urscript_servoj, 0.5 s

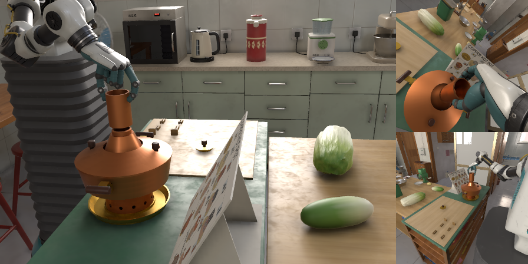R joints 38 57 69 58 -79 -18, 498 -622 310, 0 0 -100, 100 1 0, 52, tips 15 12 124, 24 79 125, 6 79 125, -10 42 56, -22 41 51. Torso joints 444. Base. Camera 877 -1515 567, -18 92 -36, 98 18 -4
servoj([0.6667, 0.9869, 1.1995, 1.0113, -1.3822, -0.3228])
rq_move(116)
set_thumb([0.015, 0.012, 0.124])
set_index([0.024, 0.079, 0.125])
set_middle([0.006, 0.079, 0.125])
set_ring([-0.010, 0.042, 0.056])
set_little([-0.022, 0.041, 0.051])
set_torso([0.444])
set_base([0.000, 0.000, 0.0000])

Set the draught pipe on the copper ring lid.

servoj([0.6299, 0.9847, 1.1981, 1.0145, -1.3457, -0.3292])
rq_move(152)
set_thumb([0.014, 0.020, 0.124])
set_index([0.024, 0.074, 0.125])
set_middle([0.006, 0.074, 0.124])
set_ring([-0.011, 0.042, 0.056])
set_little([-0.021, 0.041, 0.051])
set_base([0.000, 0.000, -0.0001])
